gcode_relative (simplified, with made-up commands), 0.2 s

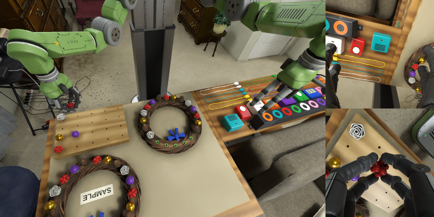R 386 -480 131, 1 0 -100, -69 73 -1, 3, tips 19 -9 147, 18 10 146, -18 9 147, -18 -10 147. L 643 226 257, 0 1 -100, 19 -98 -1, 126, tips 18 74 147, 18 -74 147, -18 -74 147, -18 74 147. Base. Camera 833 -258 627, -54 22 -81, 30 95 6

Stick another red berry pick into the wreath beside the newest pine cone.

T1 G91 G1 X18.4 Y35.2 Z14.1 A0.0 B0.0 C0.0 S0.0
T2 G91 G1 X-0.1 Y-0.3 Z0.1
